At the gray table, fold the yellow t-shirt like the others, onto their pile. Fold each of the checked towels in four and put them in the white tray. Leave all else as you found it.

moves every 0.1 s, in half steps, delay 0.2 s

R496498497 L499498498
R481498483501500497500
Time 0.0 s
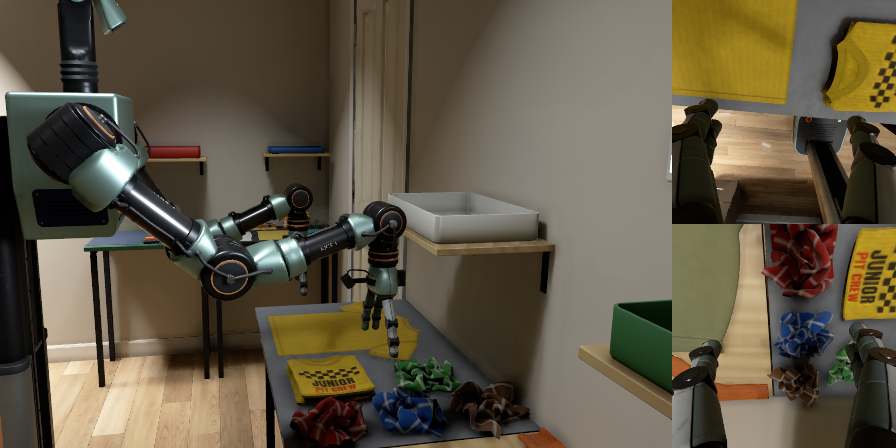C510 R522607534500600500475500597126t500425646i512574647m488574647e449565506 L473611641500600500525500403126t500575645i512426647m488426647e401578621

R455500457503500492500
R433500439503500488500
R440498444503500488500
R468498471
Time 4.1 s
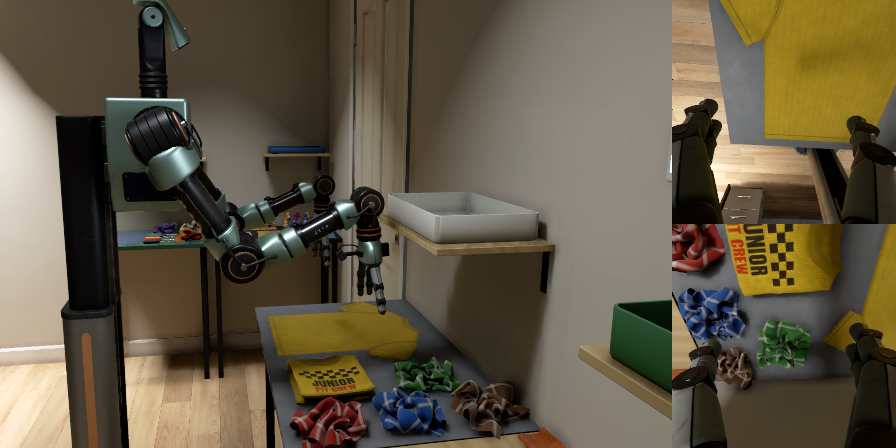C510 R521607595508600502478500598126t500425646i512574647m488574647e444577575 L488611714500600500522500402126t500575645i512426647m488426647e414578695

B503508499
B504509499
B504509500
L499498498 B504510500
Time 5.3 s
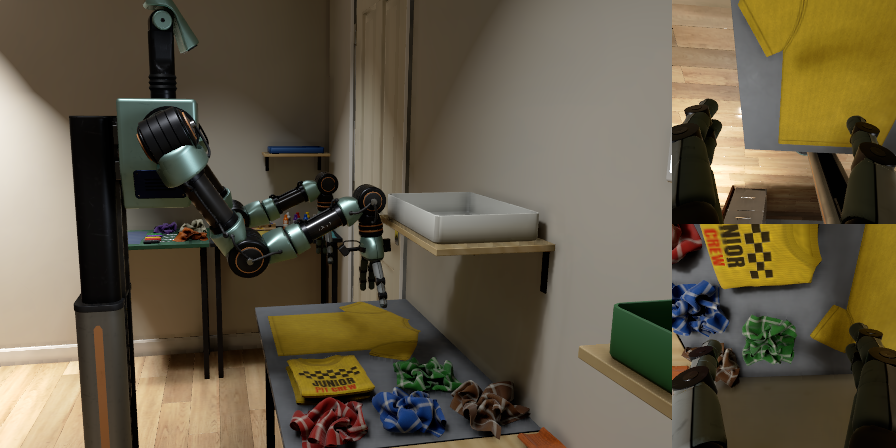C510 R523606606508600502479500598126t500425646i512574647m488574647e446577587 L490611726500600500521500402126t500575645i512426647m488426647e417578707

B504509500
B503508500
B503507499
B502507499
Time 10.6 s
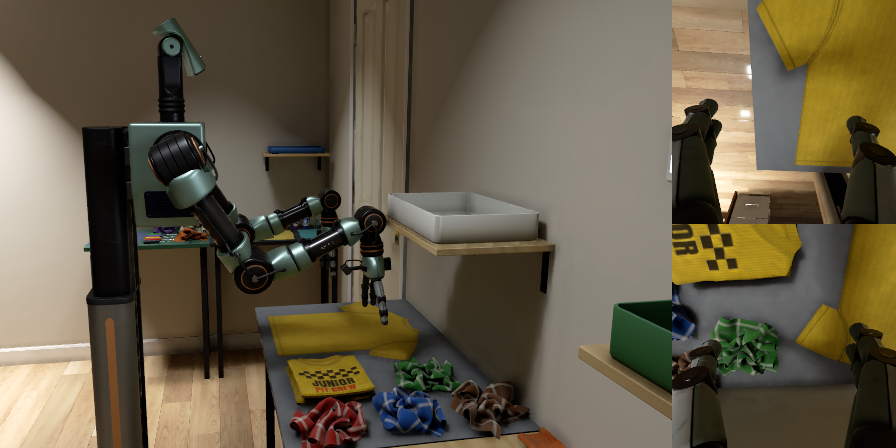C510 R525623619509600502479500598126t500425646i512574647m488574647e448592600 L493627738500600500521500402126t500575645i512426647m488426647e419592720

hold
hold
hold
hold
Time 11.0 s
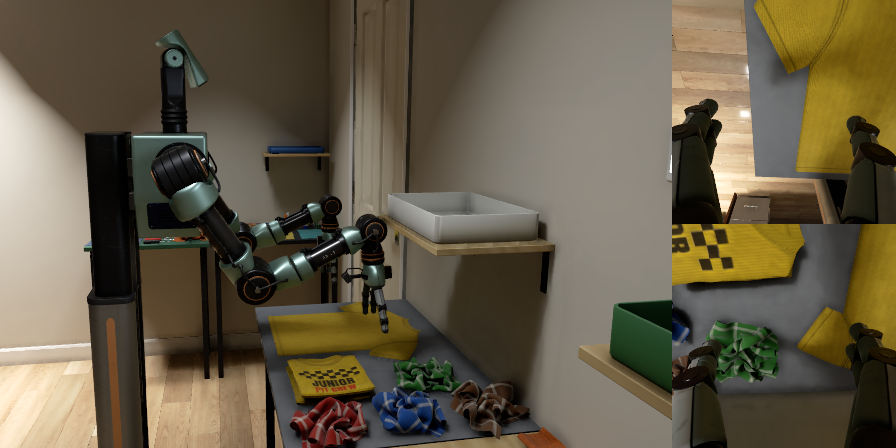C510 R525627619508600502479500598126t500425646i512574647m488574647e448597601 L493630738500600500521500402126t500575645i512426647m488426647e420598721

R495502494 L505504497500498500500t500495500i500505500m500505500
R494502487 L512508497500496500500t500488500i500512500m500512500
R492502484501500497500 L516510497500494500500t500488500i500512500m500512500
R494500483 L516510497500494500500t500490500i500511500m500511500
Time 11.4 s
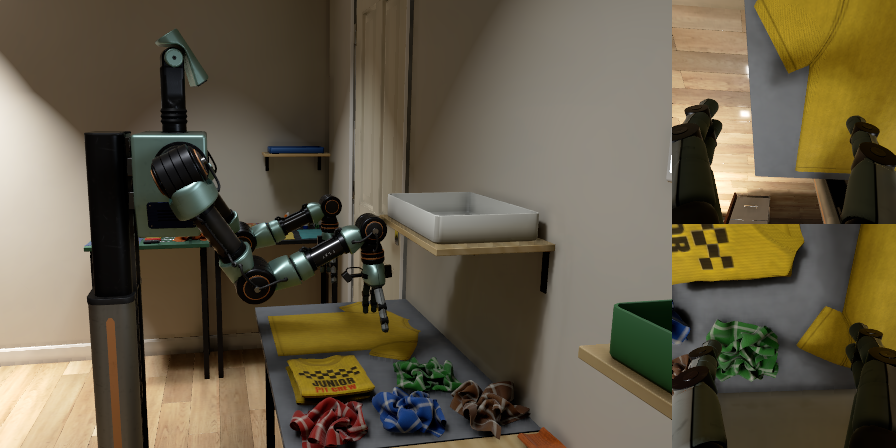C510 R525627618508600502479500598126t500425646i512574647m488574647e448597601 L493631738500600500521500402126t500574646i512427647m488427647e420597720

R494502483 L514508498502494499500t500493500i500511500m500511500
R492502484 L515508499502494499500t500495500i500511500m500511500
R491502482 L515510499500492500500t500495500i500511500m500511500
R491502482502498499500 L514510498t500494500i500511500m500511500
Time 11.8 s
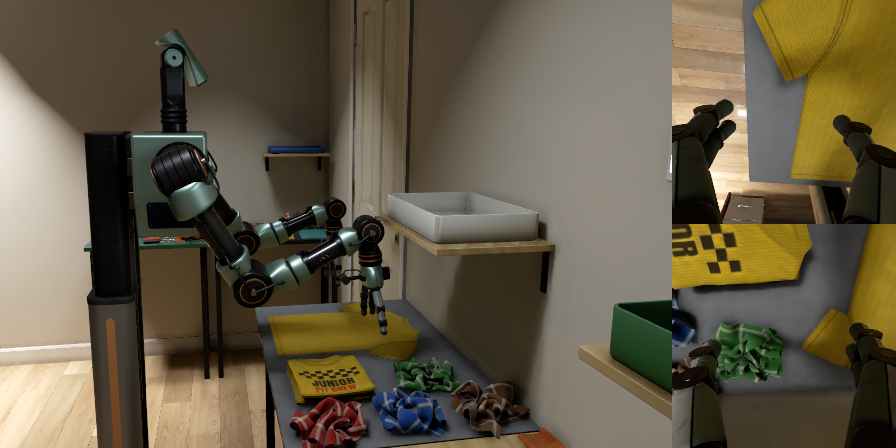C510 R524627615510600502479500598126t500425646i512574647m488574647e447599598 L497633738500600500525500403099t500560646i512443647m488443647e423597719

R491502482501498497500 L514510498500494500500t500492500i500511500m500511500
R492502484 L514510498501494497500t500491500i500511500m500511500
R491502482 L514510498501494497500t500491500i500512500m500512500
R491502482 L514510498500494500500t500491500i500512500m500512500
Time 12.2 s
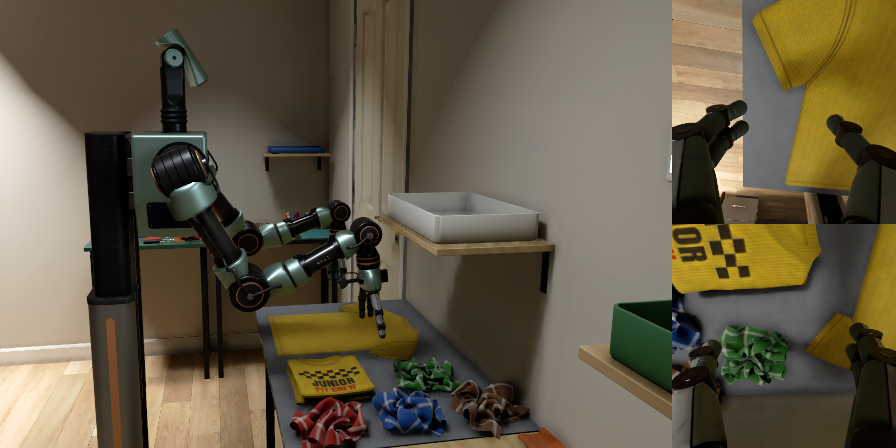C510 R523628612510599503478500598126t500425646i512574647m488574647e445601595 L500636738499600500530500405079t500552646i512457647m488457647e426596717

R489502481501500497500 L515510499500494500500t500492500i500505500m500505500
R489502481 L513512498500494500500t500491500i500505500m500505500
R489502481 L513512498500494500500t500489500
R491502480 L513510498500494500500t500497499i500504499m500504499
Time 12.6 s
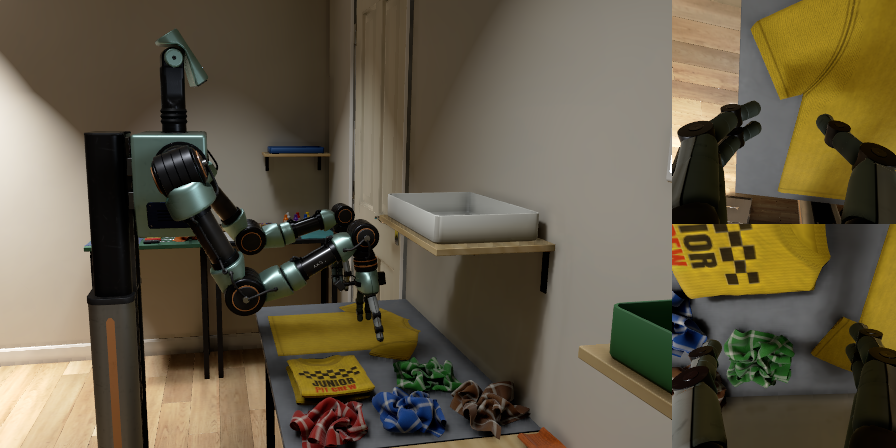C510 R521629608511599503478500598126t500425646i512574647m488574647e443602592 L504638738500600500534500406055t500542646i512469647m488469647e428594716

R489504481502500499500 L511510499502494499500t500490498i500510498m500510498
R489504481501500497500 L509512500502494499500t500497499i500502499m500502499
R489502481 L508512498500494500500t500490498i500505499m500505499
R490502483 L508510498499496498500t500500501i500496501m500496501
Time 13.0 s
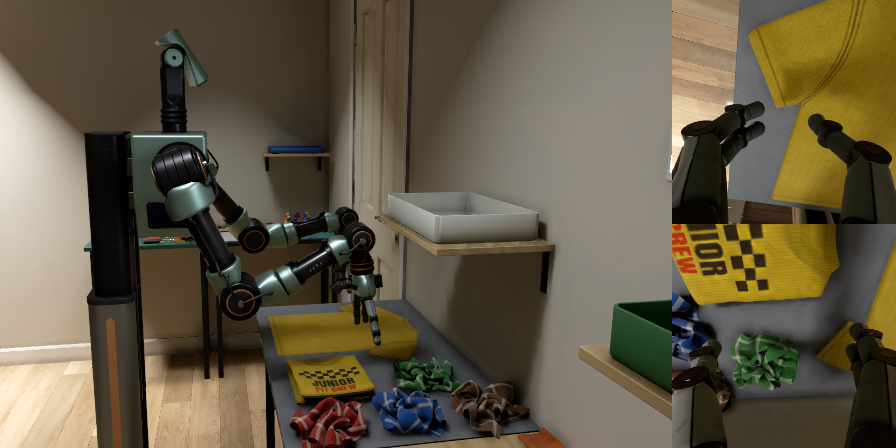C510 R519630605512599504478499598126t500425646i512574647m488574647e441604588 L507641737499600500538500408041t500533645i512474646m488474646e431593715

R490502483 L506510499499496498500t500501501i500496501m500496501
R491502480501500497500 L506512499500496500500
R489502481 L506512499500496500500
R489502481 L506510499500496500500
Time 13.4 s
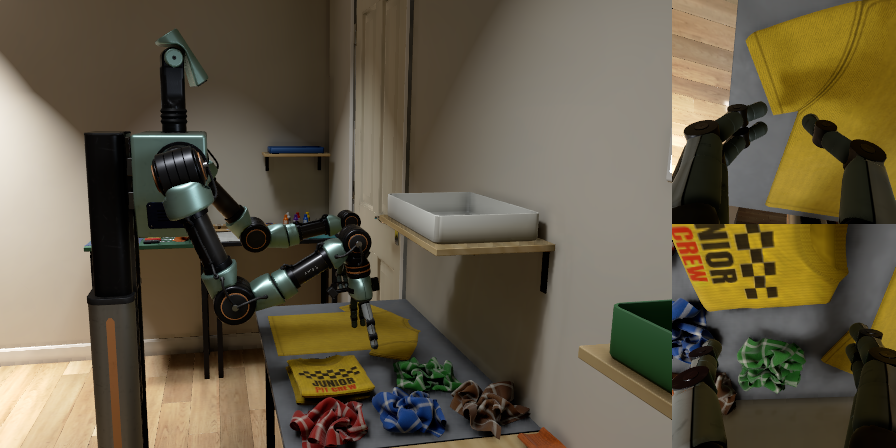C510 R517630601513599503478500598126t500425646i512574647m488574647e439605584 L509644738500600500541500409037t500528645i512474646m488474646e432592715

R488502484 L506510499502496499500
R487502482 L504510500502496499500
R487502482501500497500 L504510500500496500500
R489502481 L504510500500496500500
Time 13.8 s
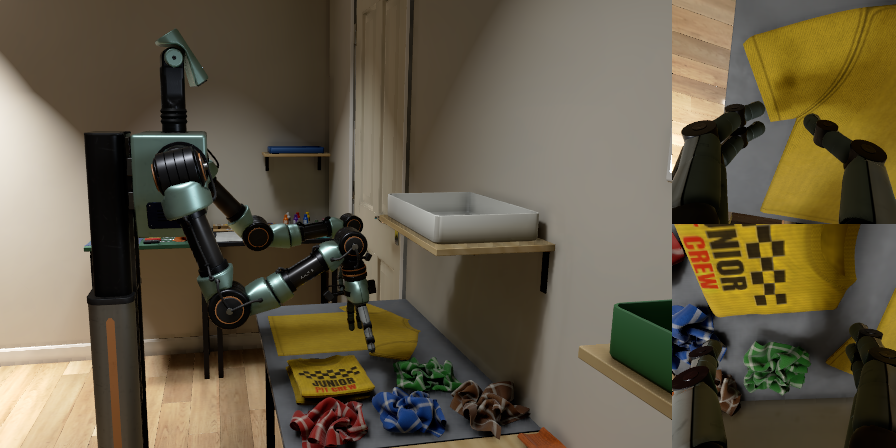C510 R515631597514599504478499598126t500425646i512574647m488574647e436606580 L510647738500600500544500410039t500529645i512473647m488473647e434591714

R487504482 L504510498500496500500
R488502484 L502510499
R487502482499500498500 L503510501499496498500
R487502482501500497500 L503510501
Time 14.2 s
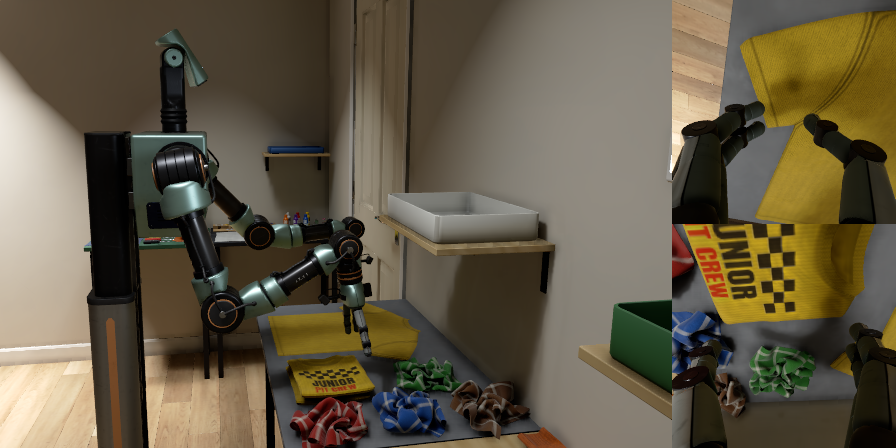C510 R513632594515599504478499598126t500425646i512574647m488574647e434607574 L512650738499600500547500412039t500529645i512473647m488473647e436590714

R485500483 L500510500500496500500
R488500484 L499510498
R493500490
R496500497
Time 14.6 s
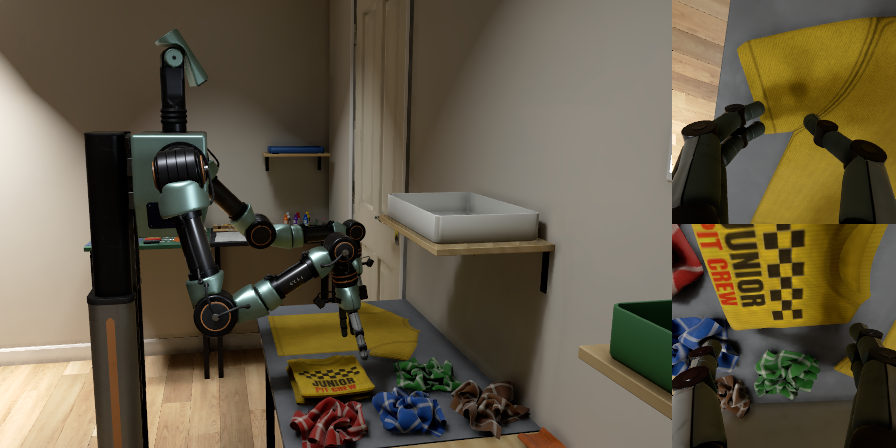C510 R511632590517598505478499598126t500425646i512574647m488574647e431608569 L512652738500600500549500413039t500529645i512473647m488473647e436589714

L498498501
hold
hold
hold
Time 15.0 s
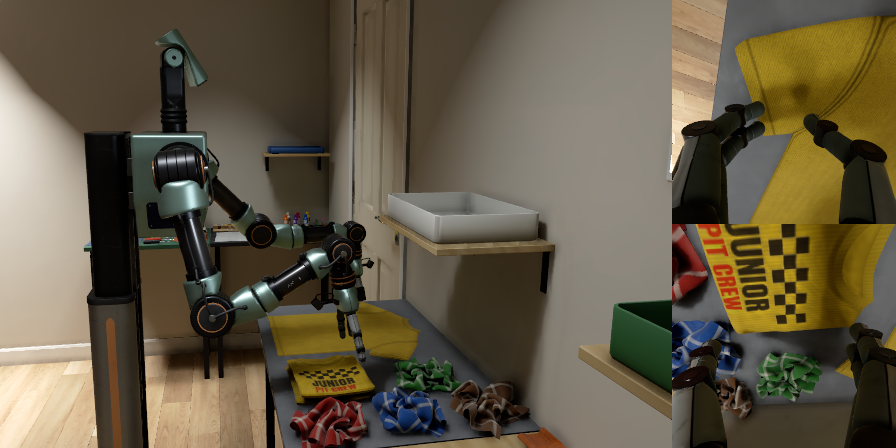C510 R510633589517598505478499598126t500425646i512574647m488574647e430608567 L513653738499600500549500413039t500529645i512473647m488473647e437589714

hold
R499498498
R500500500 L496496500
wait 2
R499498498
hold
